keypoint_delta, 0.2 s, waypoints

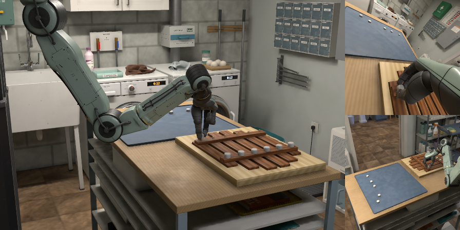R 104 492 1531, 0 100 0, 30 0 95, 13, tips 19 40 149, 31 71 150, 8 72 150, -13 51 68. Base. Camera 568, 0 27 96, 100 0 0

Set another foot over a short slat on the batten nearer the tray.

R500505500504501512497501488t501510497i499495499m500495498r500500500 B500500500
